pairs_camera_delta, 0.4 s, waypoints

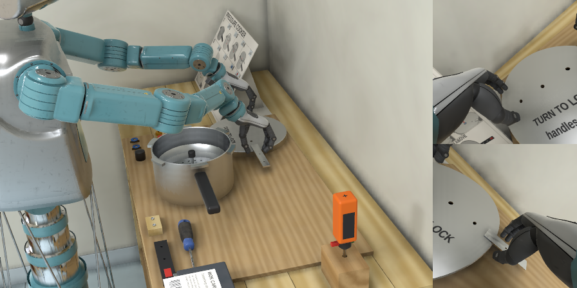R 119 12 1997, 7 89 46, 98 -16 16, 35, tips 15 22 125, 21 72 126, 4 72 125. L 72 -110 2178, 7 88 47, -95 20 -23, 59, tips 15 -10 125, 21 -84 126, 4 -85 125. Base. Camera 994, -7 -88 -46

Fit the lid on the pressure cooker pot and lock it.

R: position x=+1 y=+13 z=+7 rotation rx=+0.0 ry=+0.1 rz=-0.1 thumb thumb_x=+0 thumb_y=+0 thumb_z=+0 index index_x=+0 index_y=+0 index_z=+0 middle middle_x=+0 middle_y=+0 middle_z=+1 | L: position x=+0 y=+0 z=+0 grip=+1 thumb thumb_x=+0 thumb_y=+0 thumb_z=+0 index index_x=+0 index_y=+0 index_z=+0 middle middle_x=+0 middle_y=+1 middle_z=+0
